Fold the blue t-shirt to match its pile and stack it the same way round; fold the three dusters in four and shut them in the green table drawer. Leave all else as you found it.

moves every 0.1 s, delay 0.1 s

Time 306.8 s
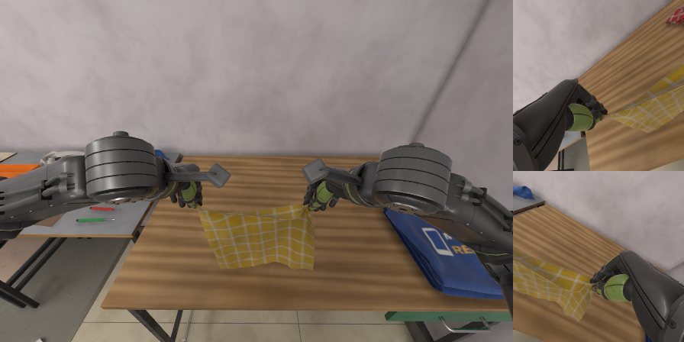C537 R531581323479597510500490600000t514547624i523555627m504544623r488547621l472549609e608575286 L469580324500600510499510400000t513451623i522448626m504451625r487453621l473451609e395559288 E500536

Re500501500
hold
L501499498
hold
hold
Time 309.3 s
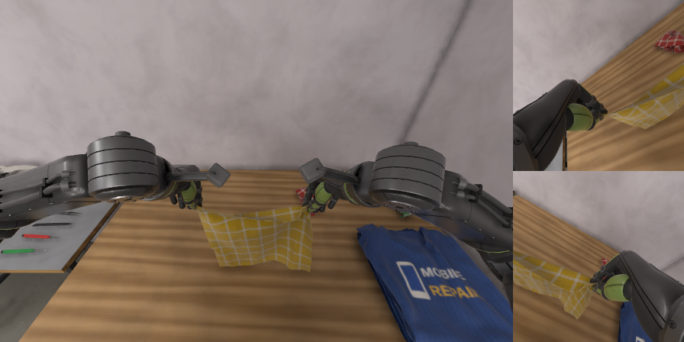C536 R531581325480598509500491600000t514547624i523555627m504544623r488547621l472549609e609574291 L469580326500600509499509400000t513451623i522448626m504451625r487453621l473451609e396558292 E500536

hold
hold
hold
hold
hold
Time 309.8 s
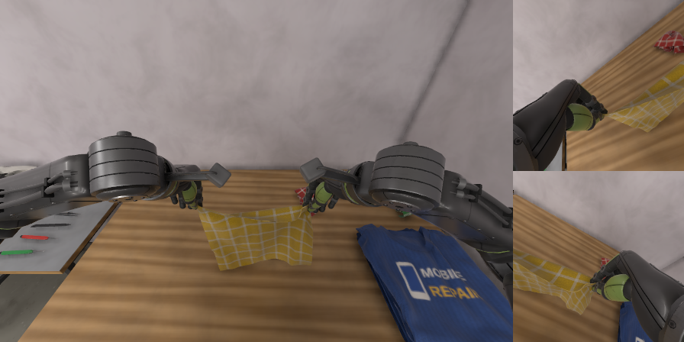C537 R531581325479598508500491600000t514547624i523555627m504544623r488547621l472549609e608574290 L469580325500600509499509400000t513451623i522448626m504451625r487453621l473451609e395558292 E500536

hold
hold
E500501
E500515
E500538
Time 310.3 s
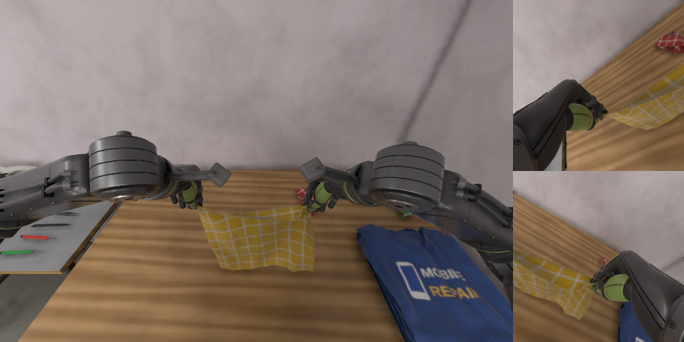C537 R531581325479598508500491600000t514547624i523555627m504544623r488547621l472549609e608574290 L469580325500600509499509400000t513451623i522448626m504451625r487453621l473451609e395558291 E500536

E500559
E500562
E500545
hold
hold
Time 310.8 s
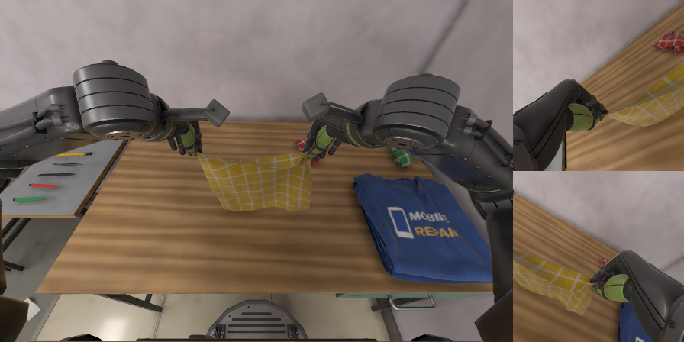C551 R531576328479598508500491600000t514547624i523555627m504544623r488547621l472549609e608568292 L469575328500600509499509400000t513451623i522448626m504451625r487453621l473451609e395553294 E500550

hold
hold
hold
hold
hold
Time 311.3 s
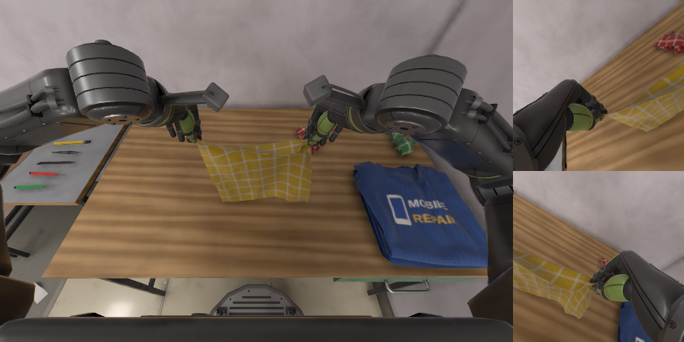C553 R531575328479598508500491600000t514547624i523555627m504544623r488547621l472549609e608568293 L469574328500600509499509400000t513451623i522448626m504451625r487453621l473451609e395552295 E500552

hold
hold
hold
hold
hold
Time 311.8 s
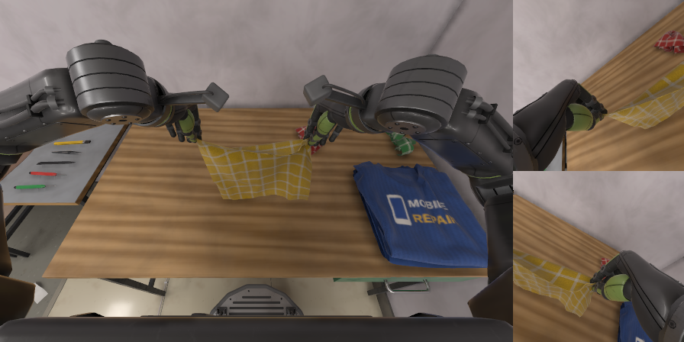C553 R531575328479598508500491600000t514547624i523555627m504544623r488547621l472549609e608568293 L469574328500600509499509400000t513451623i522448626m504451625r487453621l473451609e395552295 E500552

hold
R500503499 L500502499
R500507500 L499505500e496498497
R500511501 L498509501e495496496
R500514503 L498511502e494498496
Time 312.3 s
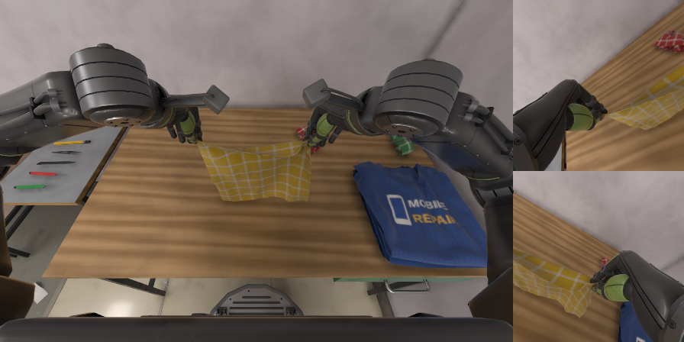C553 R531577328480598508500492600000t514547624i523555627m504544623r488547621l472549609e609569292 L469575329500600509499509400000t513451623i522448626m504451625r487453621l473451609e395552294 E500552

R500514505 L499511504
R501513507 L499511505500499500500
R501512508 L498510507
R500511509500499500500 L499510509
R500508513 L500509513
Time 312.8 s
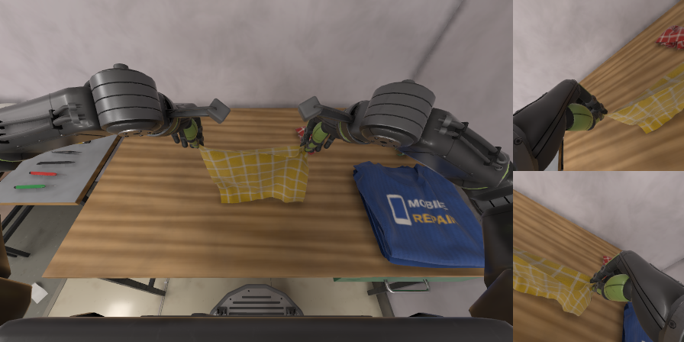C553 R531585332480598508500492600000t514547624i523555627m504544623r488547621l472549609e610573289 L468581331500600509500509400000t513451623i522448626m504451625r487453621l473451609e393553293 E500552

R500508517 L500508517
R500507520 L500507520
R500507522 L499508521
R500508521 L499508521
R500509519 L500509519
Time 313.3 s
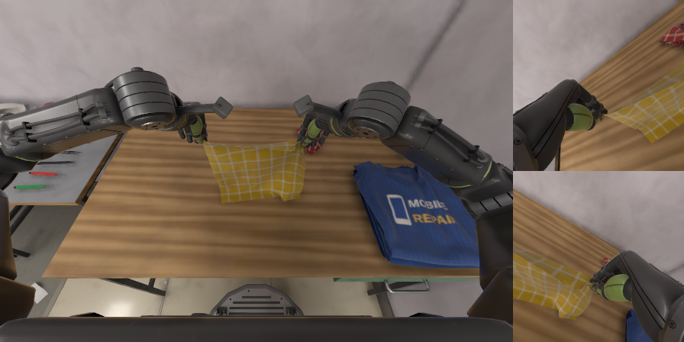C553 R531590341480598508499492600000t514547624i523555627m504544623r488547621l472549609e609575290 L468586341500600508500508400000t513451623i522448626m504451625r487453621l473451609e394556293 E500552

R500511518 L500511518
R500511518 L500512518
R500512519 L500512519
R500513519 L500513518
R500513518 L500513518
